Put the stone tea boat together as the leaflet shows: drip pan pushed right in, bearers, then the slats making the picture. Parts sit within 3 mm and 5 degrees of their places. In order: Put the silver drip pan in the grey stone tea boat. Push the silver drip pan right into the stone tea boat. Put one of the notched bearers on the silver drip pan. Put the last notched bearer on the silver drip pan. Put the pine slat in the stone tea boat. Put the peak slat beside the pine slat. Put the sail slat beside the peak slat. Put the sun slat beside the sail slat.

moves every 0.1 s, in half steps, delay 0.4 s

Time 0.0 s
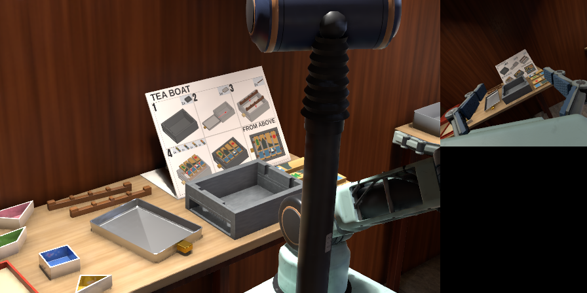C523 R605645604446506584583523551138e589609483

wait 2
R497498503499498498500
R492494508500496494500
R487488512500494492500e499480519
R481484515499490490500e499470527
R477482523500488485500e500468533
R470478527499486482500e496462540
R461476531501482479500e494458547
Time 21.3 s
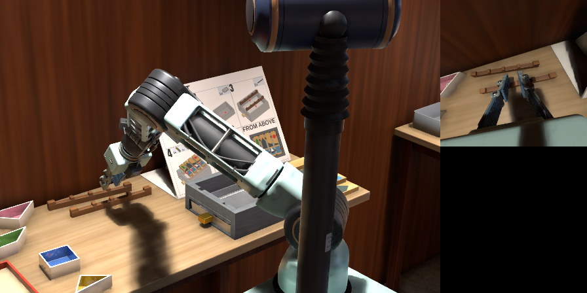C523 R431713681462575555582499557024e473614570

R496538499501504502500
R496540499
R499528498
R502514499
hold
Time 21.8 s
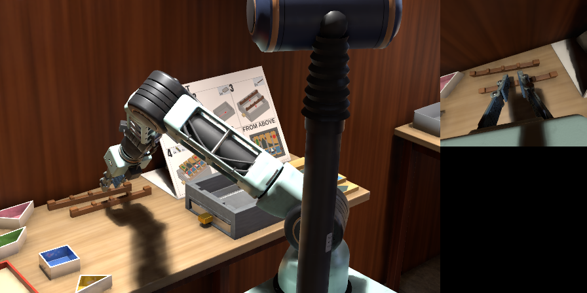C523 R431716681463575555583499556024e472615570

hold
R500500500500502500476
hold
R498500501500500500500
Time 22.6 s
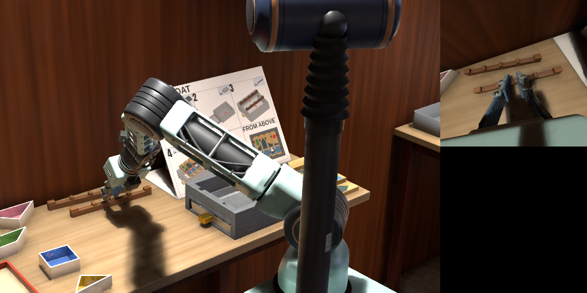C523 R431722681463574556583500555019e470619571

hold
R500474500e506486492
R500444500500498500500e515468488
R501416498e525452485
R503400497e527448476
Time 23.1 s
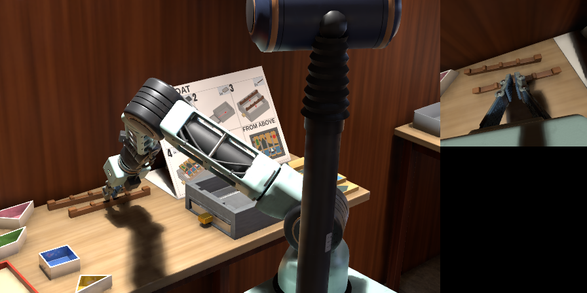C523 R431722681463574556583500555009e470619571

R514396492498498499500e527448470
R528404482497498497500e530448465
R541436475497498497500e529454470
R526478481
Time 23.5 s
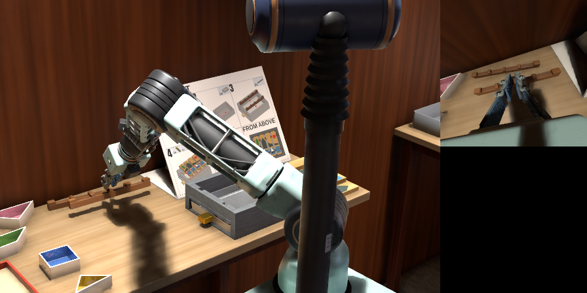C523 R431713681463574556583500556011e474613569

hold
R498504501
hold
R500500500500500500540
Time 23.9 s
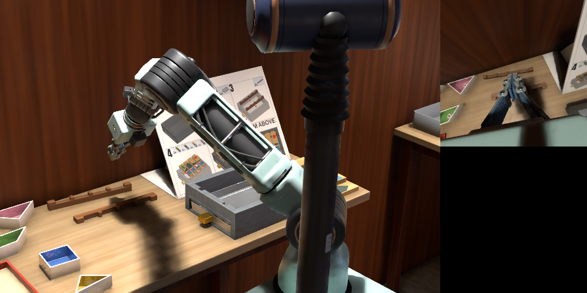C523 R435692678463575554582500557000e480601562

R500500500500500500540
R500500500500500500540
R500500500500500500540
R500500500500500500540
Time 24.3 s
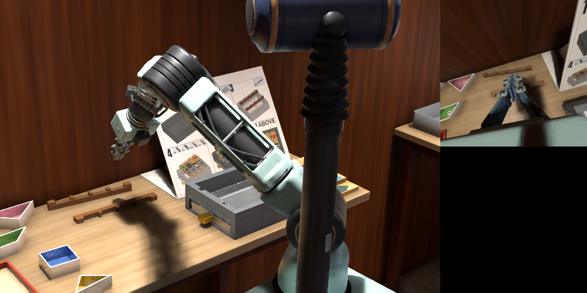C523 R437691676463576554582500558000e481601561

R500500500500500500539
hold
hold
hold
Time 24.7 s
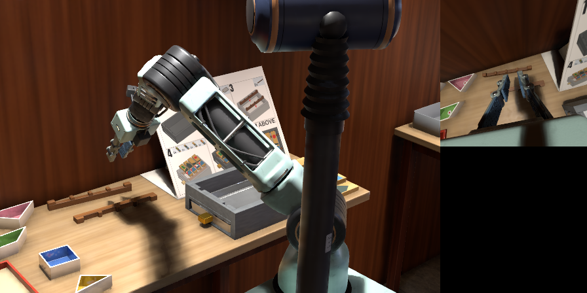C523 R437691676463576554582500558024e481601561

hold
R498486501
R493476504500500500460
R484488508500502500460
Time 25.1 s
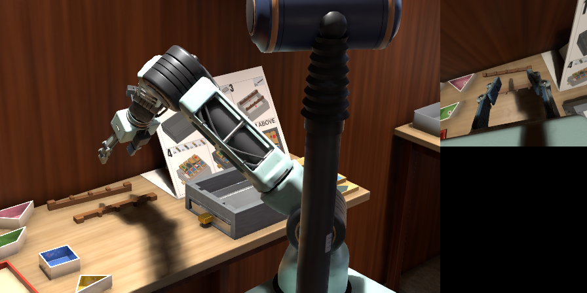C523 R437691676463576554582500558070e481601561

R473512515500504500460
R458538521501506502463
R449554526502506501500
R444562529502506501500
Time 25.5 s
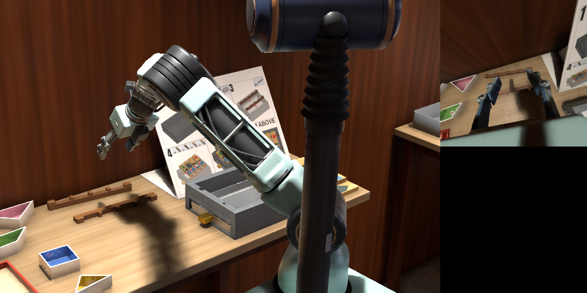C523 R436687677463576554582500557066e481600560

R442564530502506501500
R447562526502506501500
R454556522502506501500
R473544515
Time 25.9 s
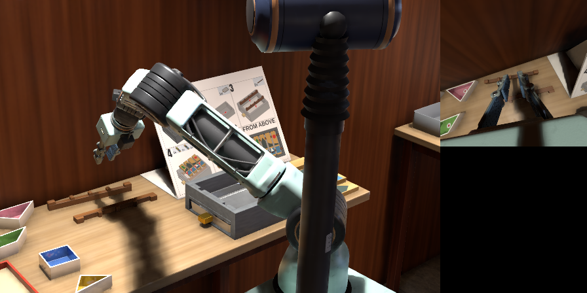C523 R427696682465575555584500554024e474609564

R487532507e492526508
R496518501e497512503
R500510500e498506501
R500502500
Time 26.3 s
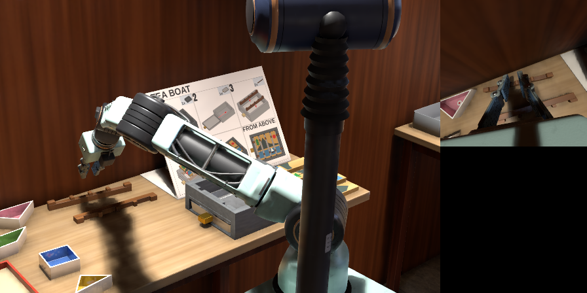C523 R417708687467575557587499550024e467625569

hold
hold
R500500500
hold
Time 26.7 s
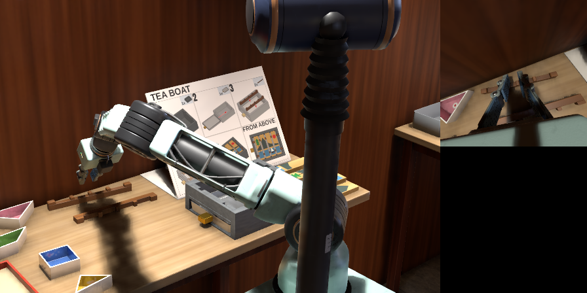C523 R415713688467574558587500550024e465629570

hold
R501518502
R503534503501502502500
R502538501
R502528501
R500514500
R500504500
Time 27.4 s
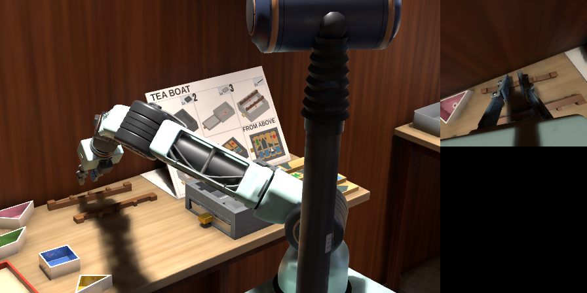C523 R415714688467574558587500550024e465630570

hold
R500500500500500500477
hold
hold
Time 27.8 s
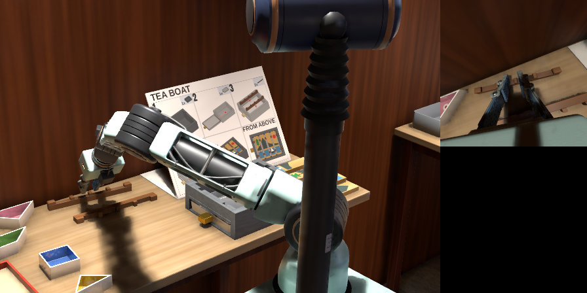C523 R416721689467574559587500549024e465632572

hold
hold
hold
hold
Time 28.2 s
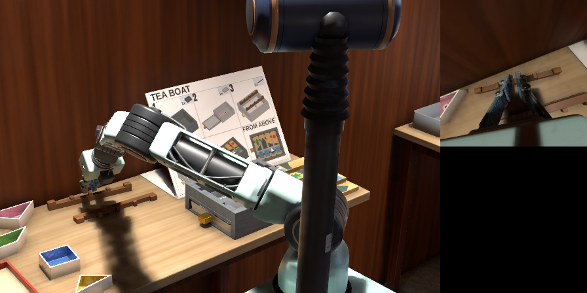C523 R416721689467574559587500549014e465632572

hold
R500500500500500500540
R500500500500500500540
R500500500500500500540
R500500500500500500540
R500500500500500500540
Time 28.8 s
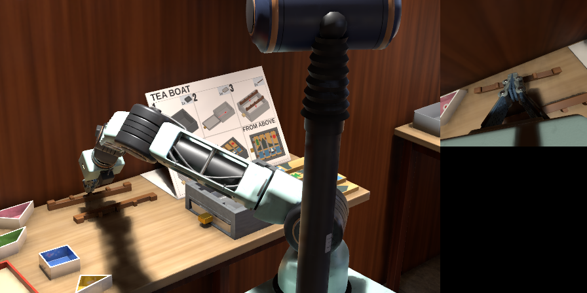C523 R416721689467574559587500549000e465632572

R500500500500500500539
hold
hold
hold
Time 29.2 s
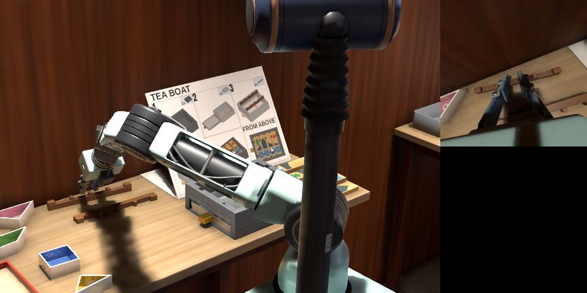C523 R416721689467574559587500549024e465632572

hold
hold
hold
R500500500500500500460
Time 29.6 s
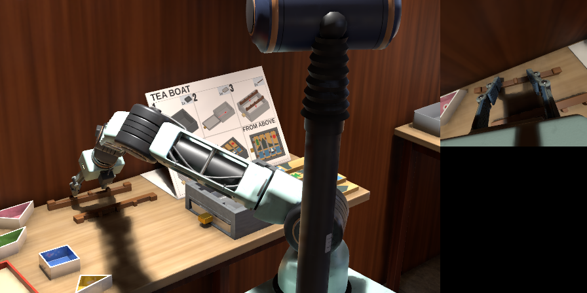C523 R416721689467574559587500549070e465632572

R500502500500500500460
R500504500500500500460
R500506500500498500468
R498506501
hold
R500502500
R501500502500500500476
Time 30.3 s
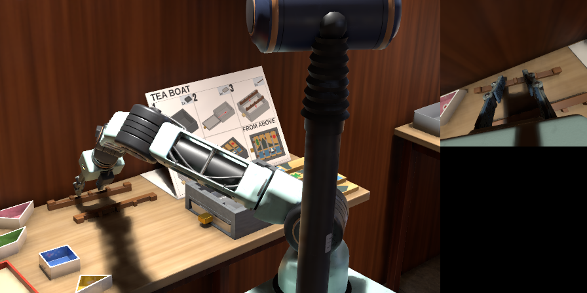C523 R416721689467574559587500549043e465632572

R501500502
hold
hold
hold
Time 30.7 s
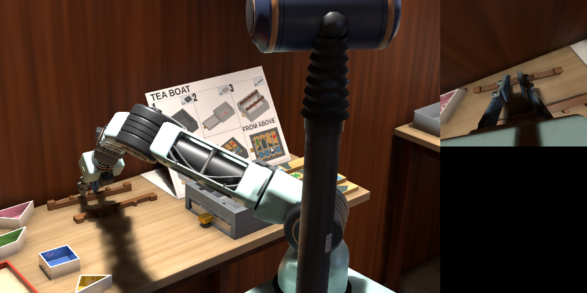C523 R416722689466574558587500550024e465632573

hold
hold
hold
R500476500
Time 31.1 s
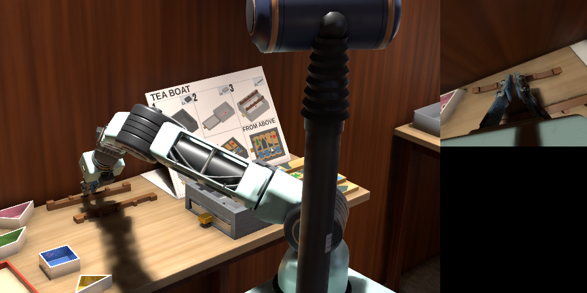C523 R416722689466574558587500550010e465632573

R501448498
R507422494498498499500
R514410492498496499500e513454478
R534414481498496499500
R552430463497496497500
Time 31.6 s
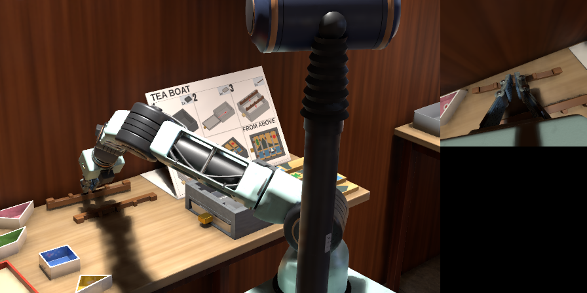C523 R415718689466574558587500550010e465632573

R570456452495496495500
R583480445493496496500
R589496444493496496500e540436471
R589502444492498494500e538444473
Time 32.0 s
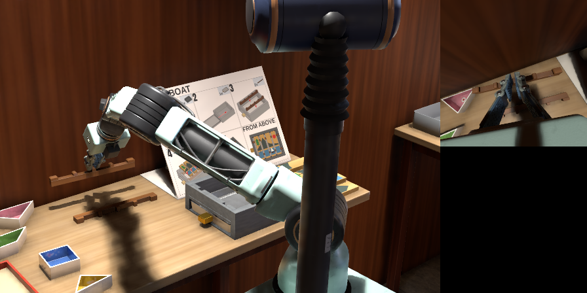C523 R421701685465575556585500552010e469620568

R590506447492498494500e545446482
R596504456492496494500
R601504469
R605504481495498497500
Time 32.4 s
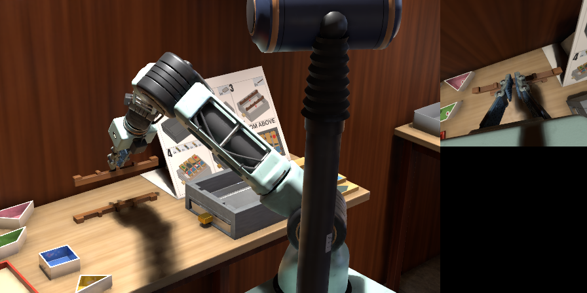C523 R439696673466578552584500555010e478604560

R605504497498496499500e549470520
R604504512500496500500e543480528
R602504525502496501500e535488538
R599502538504496501500e527498547
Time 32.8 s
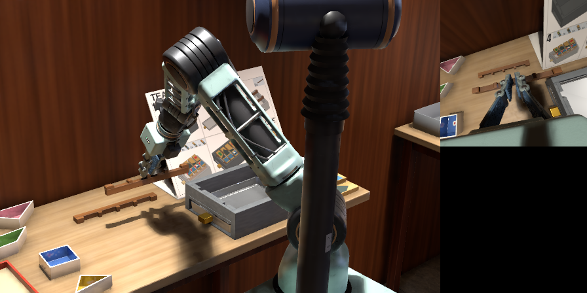C523 R460696664467581548582500557010e490591558

R593502548505498503500e518508553
R590502553505498503500e514514560
R589500555507498502500e515518564
R587500556507498504500e517522566
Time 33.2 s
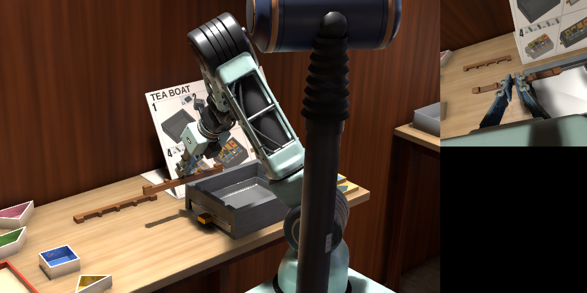C523 R480697667465580548581500559010e500586564

R577502548505498505500e518524561
R565504541505498503500e518524553
R540514525
R518522512
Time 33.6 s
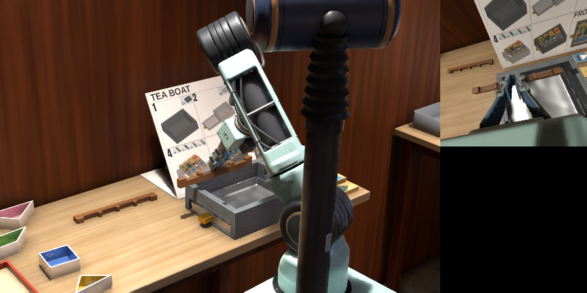C523 R502697680461577550579500561010e504589578

R505516505502500499500
R501508502
R499504498
hold
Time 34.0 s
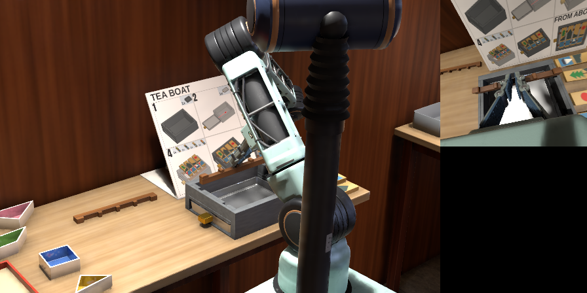C523 R514699687458575552578500562010e507594589

hold
hold
hold
R498500501
